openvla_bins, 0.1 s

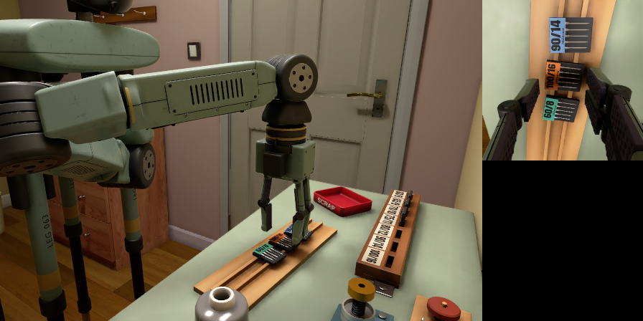R 72 110 567, 1 96 27, 84 14 -52, 50. Base. Camera 1226, 1 -96 -29

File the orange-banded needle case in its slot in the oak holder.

129 128 128 130 134 131 106 128 128 128
